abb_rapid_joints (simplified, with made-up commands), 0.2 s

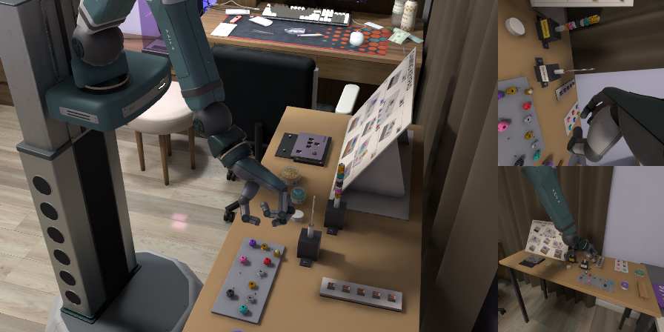R joints 21 34 120 -27 -53, 590 -226 135, 22 -60 -77, 95 31 3, 10, tips 17 29 106, 18 65 108, 6 44 74. Torso joints 708. Camera 866 -936 828, -33 74 -58, 91 41 1
MoveAbsJ [21.3,33.6,120.4,-27.5,-52.5], v10, fine, tool0;
g_MoveTo 10.2;
Set_thumb [17.5,29.2,106.3];
Set_index [17.6,65.2,107.6];
Set_middle [6.2,43.6,74.4];
Set_torso [708.3];

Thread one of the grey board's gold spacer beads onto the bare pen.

MoveAbsJ [24.5,39.9,118.8,-33.4,-57.2], v300, fine, tool0;
g_MoveTo 10.1;
Set_thumb [17.2,29.1,106.7];
Set_index [17.0,64.6,107.6];
Set_middle [6.1,43.6,74.9];
